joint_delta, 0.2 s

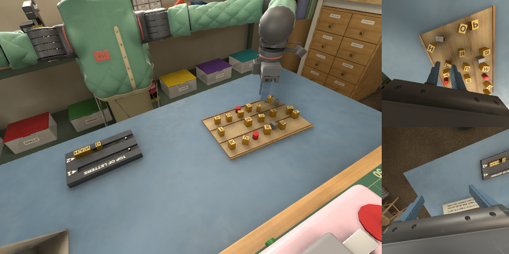R joints 113 67 -84 111 -71 112 -132, 632 -408 274, 0 0 -100, 0 100 0, 110. L joints 99 71 -90 114 96 -96 -77, 671 430 68, 0 -1 -100, 87 -50 0, 26. Torso joints 455. Camera 1119 37 442, -72 22 -66, 36 93 -8

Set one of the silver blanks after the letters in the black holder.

R499500499501499499500500 L498526494475487497494500 T501
